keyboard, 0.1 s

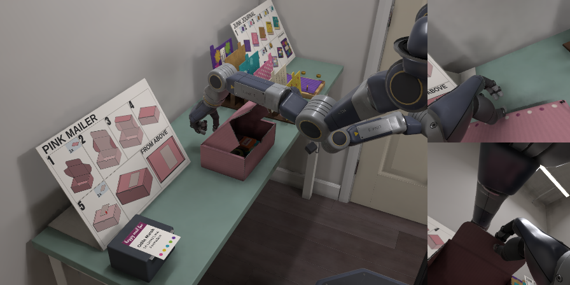R 141 590 1108, -87 13 47, -12 -99 6, 0, tips 15 45 123, 24 58 126, 6 57 126, -10 43 56, -22 41 51. L -17 739 1185, 29 95 13, 92 -24 -32, 22, tips 17 -32 123, 24 -69 125, 6 -69 125, -10 -40 66, -22 -39 59. Base. Camera 815, 0 56 83, 100 1 0

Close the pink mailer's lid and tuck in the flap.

R> d1 f5 i1 q1 j3 middle 0 -1 -1 L> z10 thumb 0 1 0
